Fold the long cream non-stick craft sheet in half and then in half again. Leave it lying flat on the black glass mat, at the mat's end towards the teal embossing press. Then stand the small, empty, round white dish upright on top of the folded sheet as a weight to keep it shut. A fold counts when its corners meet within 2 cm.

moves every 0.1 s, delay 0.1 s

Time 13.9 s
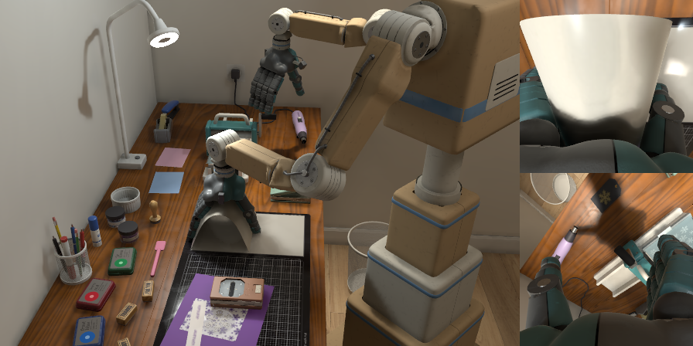C532 R518697691500600499423500436156t500404681i543593684m514593684r486593684l457593684e594626657 L475747573499600500600501491156t500591683i543407684m514407684r486407684l457407684e534669515

Lt500499501i500502501m500502501r500502501l500502501
Lt500495502i500503501m500503501r500503501l500503501
hold
Lt500495501
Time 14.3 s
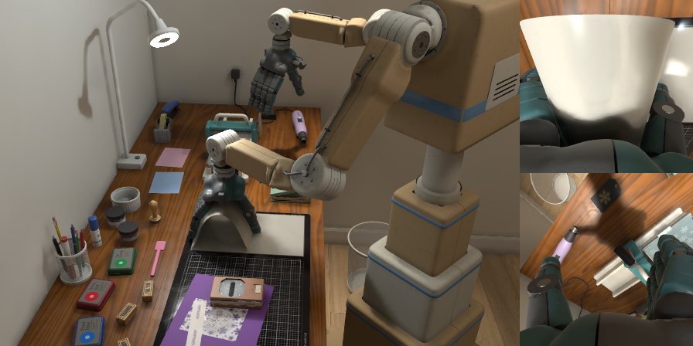C532 R518697691500600499423500436156t500404681i543593684m514593684r486593684l457593684e594626657 L475747573499600500600501491153t500589683i543410685m514410685r486410685l457410685e534669515

hold
hold
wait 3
L501496500t500498500
L501494500
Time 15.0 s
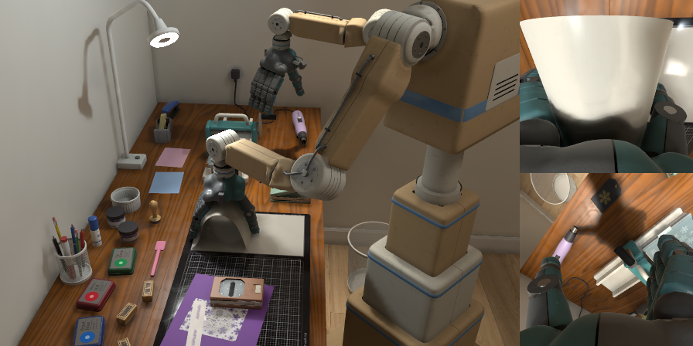C532 R518697691500600499423500436156t500404681i543593684m514593684r486593684l457593684e594626657 L475747573499600500600501491150t500587683i543411685m514411685r486411685l457411685e534669515

L502493500
L502492499i500501500m500501500r500501500l500501500
L502492499
L501492500
